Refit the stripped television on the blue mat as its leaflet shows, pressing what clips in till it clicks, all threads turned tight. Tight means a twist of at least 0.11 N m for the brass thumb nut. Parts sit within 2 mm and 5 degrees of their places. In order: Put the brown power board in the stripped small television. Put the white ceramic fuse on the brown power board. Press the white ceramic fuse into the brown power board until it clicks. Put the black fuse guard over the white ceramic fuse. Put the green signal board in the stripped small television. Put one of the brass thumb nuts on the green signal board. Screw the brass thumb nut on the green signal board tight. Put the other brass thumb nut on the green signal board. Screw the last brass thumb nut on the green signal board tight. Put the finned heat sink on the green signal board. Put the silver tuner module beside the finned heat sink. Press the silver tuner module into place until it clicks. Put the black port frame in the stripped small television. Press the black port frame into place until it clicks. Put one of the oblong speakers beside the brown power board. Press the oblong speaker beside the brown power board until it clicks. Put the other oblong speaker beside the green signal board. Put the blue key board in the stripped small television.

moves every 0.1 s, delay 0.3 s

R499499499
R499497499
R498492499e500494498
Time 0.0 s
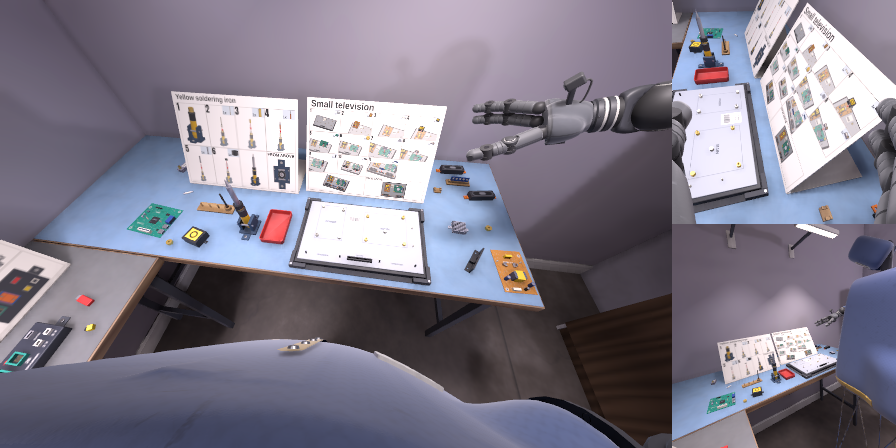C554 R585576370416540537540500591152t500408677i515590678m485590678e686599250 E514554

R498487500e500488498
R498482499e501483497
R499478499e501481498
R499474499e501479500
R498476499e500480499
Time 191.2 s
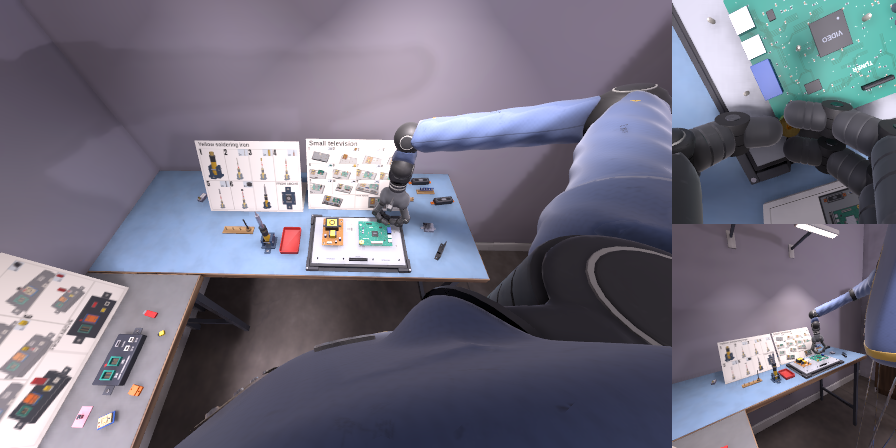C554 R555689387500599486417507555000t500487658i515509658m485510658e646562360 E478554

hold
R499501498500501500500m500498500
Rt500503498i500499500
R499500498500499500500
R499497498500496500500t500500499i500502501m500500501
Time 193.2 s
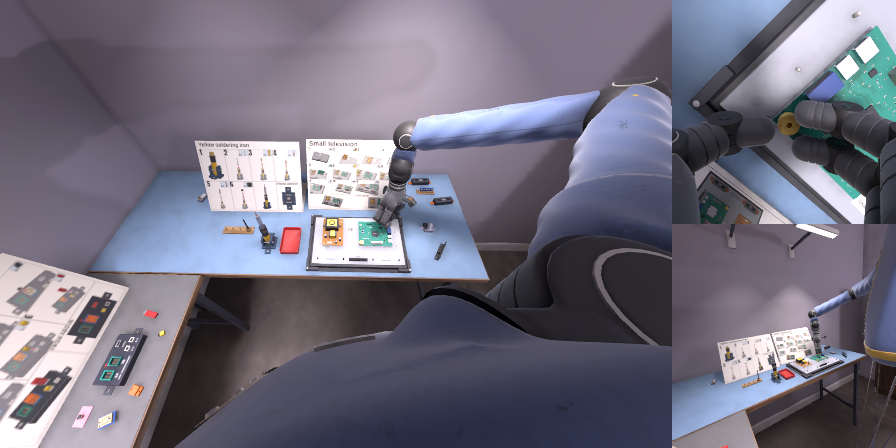C554 R555689388500599486433489427013t500482659i515517660m485517660e645560361 E478554

R497498499500455506500
R498498498500455507500e499497501
R498498498500455507500
R498498498501455507500
R498498498501455507500e499497501
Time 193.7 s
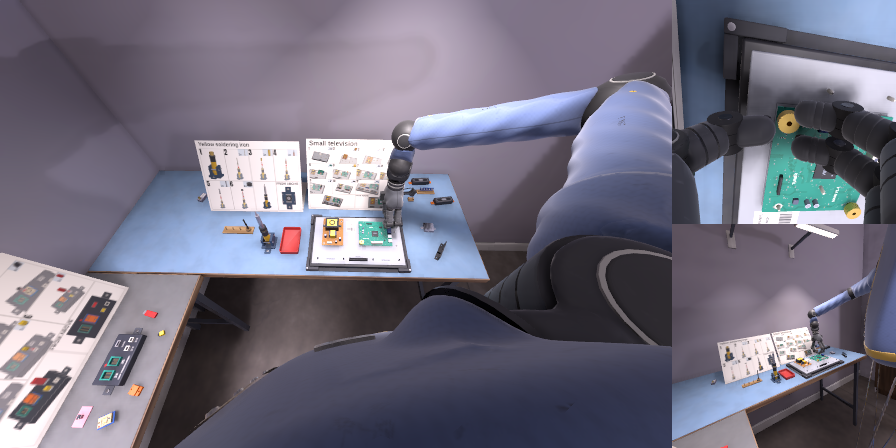C554 R554688388500599486515486402013t500482659i515517660m485517660e644558362 E478554

R498498498500455506500
R498498497500455506500
R499498497500455507500
R499498497500454507500e500497500
R500498497500455507500
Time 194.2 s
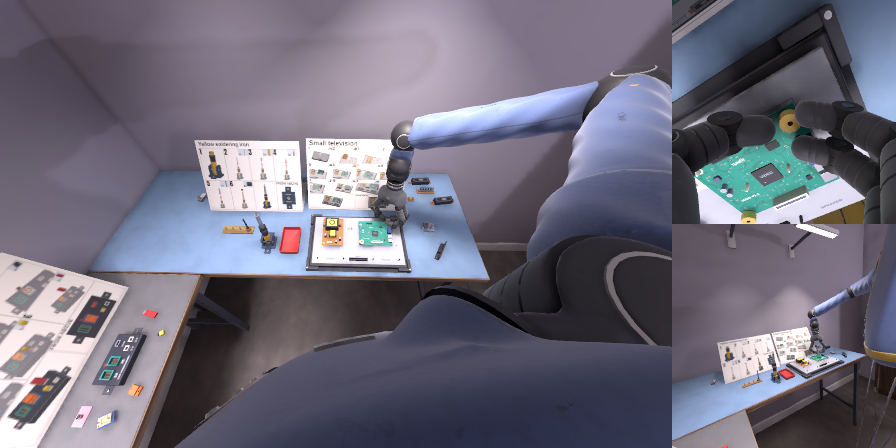C554 R553688388500599486586493450013t500482659i515518660m485517660e643556363 E478554

R500499497500455507500e499496501
R500499497500455507500
R500500497500455507500
R501502497500455507500
R501502498500464505500e498498502
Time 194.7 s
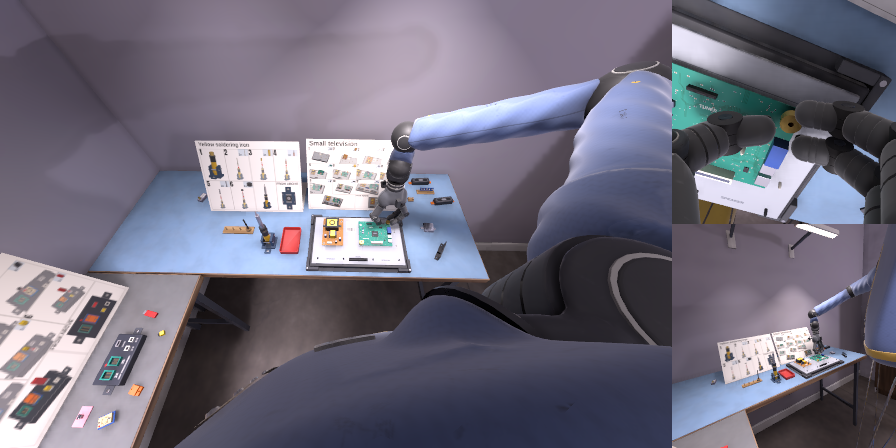C554 R553688387499599486593506535013t500482659i515517660m485517660e643555363 E478554

R500500498500482502500
hold
hold
R500499499
hold
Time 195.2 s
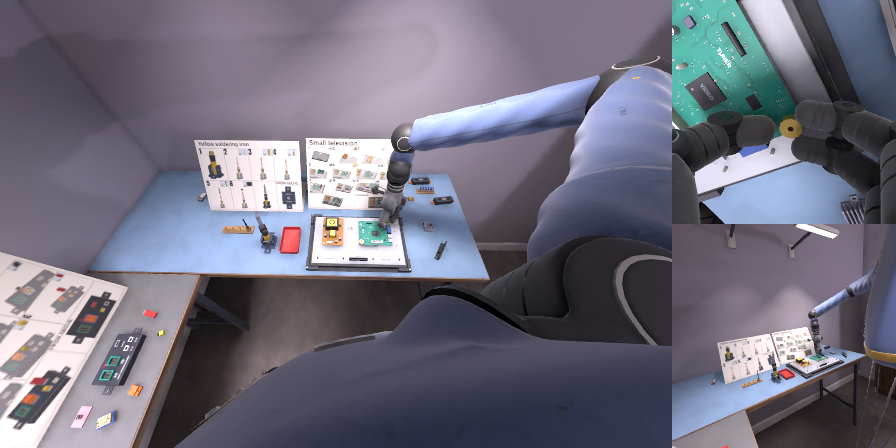C554 R553689386500599485556512582013t500482659i515517660m485517660e642553364 E478554

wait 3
Rt500505500i500495500m500495500
hold
Ri500495500m500495500
Rt500504500i500501500m500501500
Rt500500499i500499499m500499499
Rt500502498i500496498m500496498
